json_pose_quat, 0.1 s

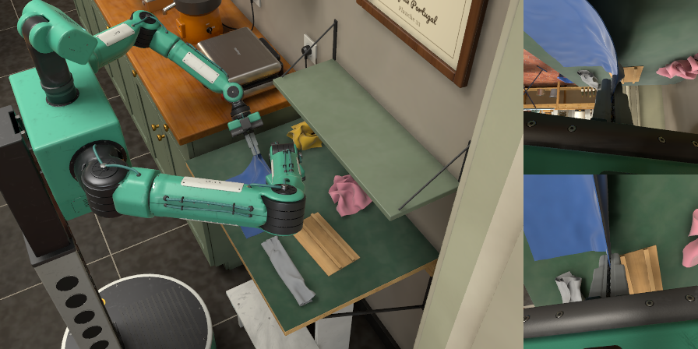R 579 -158 119, 9 14 -99, 100 0 10, 2. L 581 66 118, -2 -76 -65, 98 -15 16, 2. Base. Camera 25 -1251 1504, 28 63 -72, 89 -45 -5
{"right": {"position": [0.579, -0.158, 0.119], "rotation": [0.015, -0.702, -0.707, -0.083], "gripper": 0.002}, "left": {"position": [0.581, 0.066, 0.118], "rotation": [0.324, 0.710, 0.565, -0.268], "gripper": 0.002}, "base": [0.000, 0.000, 0.000]}

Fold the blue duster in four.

{"right": {"position": [0.585, -0.159, 0.114], "rotation": [-0.003, -0.699, -0.708, -0.100], "gripper": 0.000}, "left": {"position": [0.586, 0.067, 0.113], "rotation": [0.321, 0.733, 0.547, -0.247], "gripper": 0.000}}
